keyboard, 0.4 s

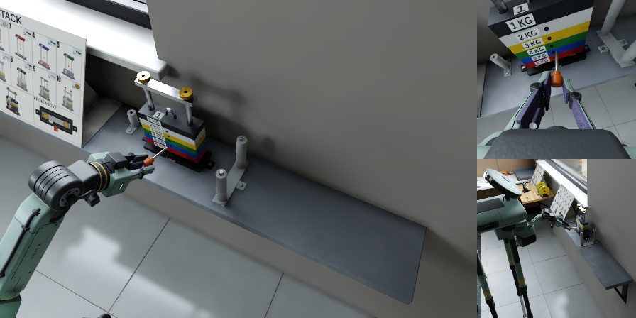R -214 723 471, 41 67 62, 75 15 -65, 20. Base. Camera 806, 2 83 56, 100 -2 0

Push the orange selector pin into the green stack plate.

> d8 f8 s5 k6 q12 l13 x10
